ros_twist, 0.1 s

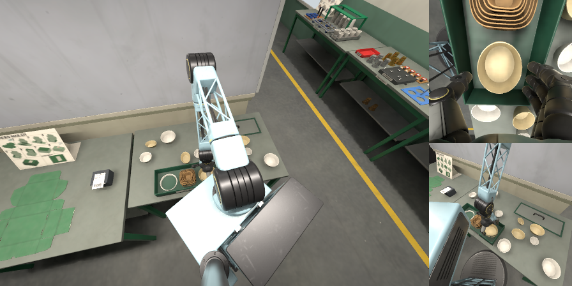R 360 -99 92, 1 -1 -100, 86 -51 2, 117, tips 0 -73 176, 30 64 178, 0 67 178, -30 64 178. Base. Camera -8 157 1185, 40 -35 -85, -66 -75 0

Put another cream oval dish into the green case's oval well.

twist: {linear: {x: -0.001, y: -0.064, z: 0.112}, angular: {x: 0.00, y: 0.00, z: 0.00}}
gripper: {position: 0.114}
thumb: {thumb_x: 0.000, thumb_y: 0.047, thumb_z: 0.000}
index: {index_x: 0.000, index_y: 0.020, index_z: 0.001}
middle: {middle_x: 0.000, middle_y: 0.000, middle_z: 0.000}
ring: {ring_x: 0.000, ring_y: 0.016, ring_z: 0.000}
cmd_vel: {linear: {x: 0.000, y: 0.000}, angular: {z: 0.00}}
